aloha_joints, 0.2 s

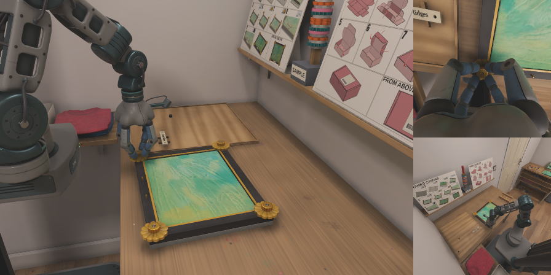R joints 76 -116 16 123 0 41 165, 347 42 59, 0 0 -100, -59 -81 0, 23, tips 0 -21 158, 21 0 157, 0 21 158, -21 0 158. Torso joints 559. Base. Camera 341 -844 520, 21 87 -44, 97 -23 1
[1.334, -2.018, 0.274, 2.155, -0.002, 0.713, 2.886, 0.14, 0.000, -0.021, 0.158, 0.021, 0.000, 0.157, 0.000, 0.021, 0.158, -0.021, 0.000, 0.158, 0.559, 0.000, 0.000, 0.000]

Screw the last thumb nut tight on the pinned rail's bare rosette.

[1.315, -2.004, 0.261, 2.164, -0.002, 0.718, 2.754, 0.19, 0.000, -0.026, 0.158, 0.026, 0.000, 0.157, 0.000, 0.026, 0.157, -0.026, 0.000, 0.158, 0.559, 0.000, 0.000, 0.000]
